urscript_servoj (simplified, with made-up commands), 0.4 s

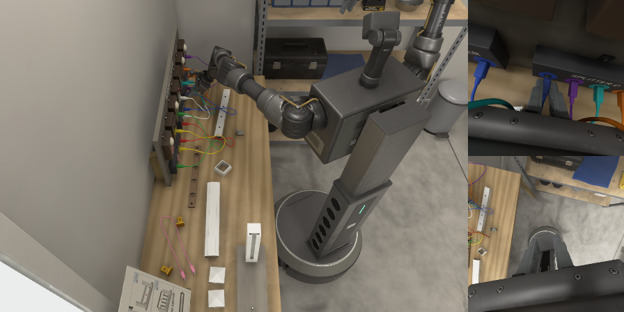R joints 165 18 -114 106 -73 56 -7, 394 -151 1349, 21 0 -98, 0 -100 0, 26. L joints 85 16 -122 40 -68 -19 5, 719 436 861, 28 59 -76, 90 -43 -1, 12. Torso joints 734. Base. Camera -550 791 2101, 53 -25 -81, -43 -90 0
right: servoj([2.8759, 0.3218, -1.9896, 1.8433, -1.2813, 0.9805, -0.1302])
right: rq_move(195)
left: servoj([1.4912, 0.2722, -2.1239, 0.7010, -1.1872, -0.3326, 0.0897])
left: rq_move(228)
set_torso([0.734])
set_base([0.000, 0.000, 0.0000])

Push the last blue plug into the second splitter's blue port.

right: servoj([2.8716, 0.3124, -1.9919, 1.8341, -1.2808, 0.9808, -0.1327])
left: servoj([1.4730, 0.2646, -2.1412, 0.6077, -1.1396, -0.2962, 0.0199])
left: rq_move(255)
set_base([0.000, 0.000, -0.0003])
